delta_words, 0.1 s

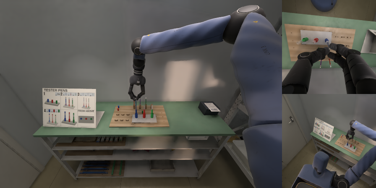R -38 423 624, -10 99 -10, -100 -10 0, 0, tips 0 -9 176, 15 10 178, -15 6 176. Head -13 32. Camera 1500, 0 53 85, 100 0 0

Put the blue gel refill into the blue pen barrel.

R down 33 near 1 tipaway 0t500504498i500494498m500499499
